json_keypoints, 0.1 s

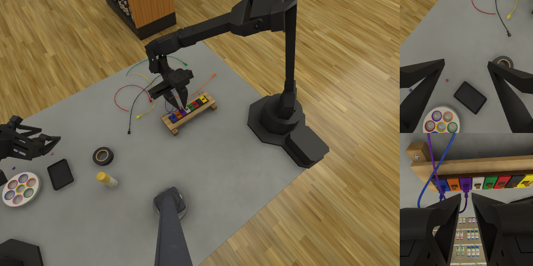R 251 -184 71, -56 -5 -83, 9 -100 -1, 16. L 336 207 128, 35 -44 -83, -80 -59 -2, 66. Camera -107 -33 647, 38 -24 -90, -53 -85 0
{"right": {"points": [317.5, -178.2, 170.4, 249.0, -166.0, 71.0, 252.3, -201.8, 70.8]}, "left": {"points": [294.5, 259.7, 227.7, 301.8, 181.5, 127.3, 370.9, 232.6, 129.3]}}

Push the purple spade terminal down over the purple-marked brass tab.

{"right": {"points": [317.5, -178.2, 170.4, 248.7, -162.3, 71.1, 252.7, -205.5, 70.8]}, "left": {"points": [294.3, 259.7, 227.6, 301.8, 181.4, 127.3, 370.9, 232.7, 129.4]}}
